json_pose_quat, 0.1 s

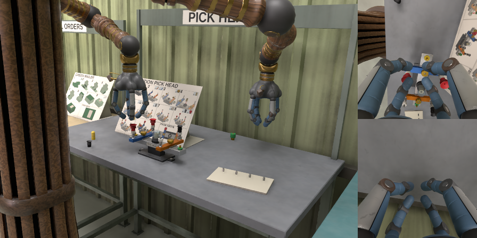R 766 -380 137, 0 0 -100, 54 84 1, 29, tips 0 -24 179, 25 0 179, 0 24 178, -25 0 179. L 385 38 161, 0 0 -100, 60 80 0, 37, tips 0 28 179, 28 0 179, -1 -28 178, -28 0 178. Base. Camera -524 -940 507, 76 60 -26, 63 -78 3
{"right": {"position": [0.766, -0.380, 0.137], "rotation": [0.001, 0.283, 0.959, 0.003], "gripper": 0.029, "thumb": [0.000, -0.024, 0.179], "index": [0.025, 0.000, 0.179], "middle": [0.000, 0.024, 0.178], "ring": [-0.025, 0.000, 0.179]}, "left": {"position": [0.385, 0.038, 0.161], "rotation": [0.001, 0.314, 0.950, -0.001], "gripper": 0.037, "thumb": [0.000, 0.028, 0.179], "index": [0.028, 0.000, 0.179], "middle": [-0.001, -0.028, 0.178], "ring": [-0.028, 0.000, 0.178]}, "base": [0.000, 0.000, 0.000]}

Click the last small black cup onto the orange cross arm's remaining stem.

{"right": {"position": [0.766, -0.379, 0.138], "rotation": [0.001, 0.283, 0.959, 0.002], "ring": [-0.024, 0.000, 0.179]}, "left": {"position": [0.399, 0.084, 0.163], "rotation": [-0.001, 0.314, 0.949, -0.002], "thumb": [0.000, 0.029, 0.178], "index": [0.029, 0.000, 0.178], "ring": [-0.029, 0.000, 0.178]}}
